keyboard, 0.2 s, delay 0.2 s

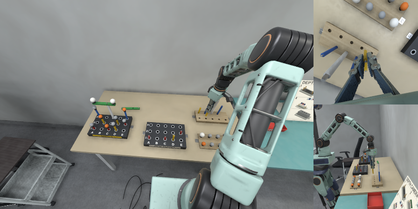R 355 619 522, 0 100 0, -76 0 -65, 10. Base. Camera 758, 0 74 67, 100 0 0

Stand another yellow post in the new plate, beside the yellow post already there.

> a41 f3 s19 x10
